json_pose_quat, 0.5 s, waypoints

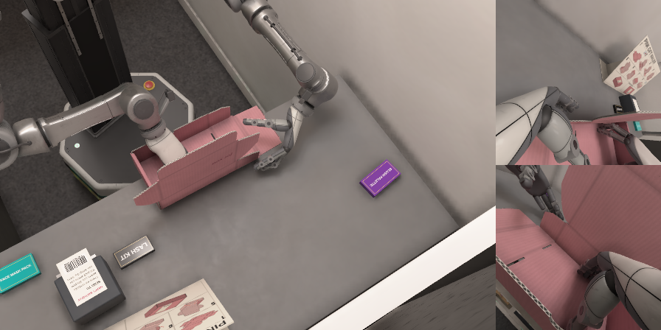R 488 -129 869, -2 0 -100, 99 -10 -2, 101, tips 9 -7 134, 25 109 135, 6 111 135, -11 110 131. L 609 32 935, -59 -78 -22, -72 39 57, 104, tips 9 10 133, 25 -111 135, 7 -113 136, -12 -113 131. Base. Camera 951 -451 2170, -23 32 -92, 74 68 5
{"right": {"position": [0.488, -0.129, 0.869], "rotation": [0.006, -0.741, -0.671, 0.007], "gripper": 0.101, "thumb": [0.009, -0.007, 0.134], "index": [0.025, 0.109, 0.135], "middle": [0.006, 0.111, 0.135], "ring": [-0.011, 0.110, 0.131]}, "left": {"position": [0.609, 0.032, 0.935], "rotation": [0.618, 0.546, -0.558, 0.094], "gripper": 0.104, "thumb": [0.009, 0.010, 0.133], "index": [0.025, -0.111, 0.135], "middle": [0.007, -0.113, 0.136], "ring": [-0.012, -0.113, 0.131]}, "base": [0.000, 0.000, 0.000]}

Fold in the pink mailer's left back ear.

{"right": {"position": [0.485, -0.130, 0.862], "rotation": [0.019, -0.745, -0.667, 0.019], "gripper": 0.085, "thumb": [0.010, -0.008, 0.134], "middle": [0.004, 0.099, 0.137]}, "left": {"position": [0.572, 0.052, 0.937], "rotation": [0.622, 0.540, -0.557, 0.106], "index": [0.025, -0.113, 0.135], "middle": [0.006, -0.113, 0.135]}}
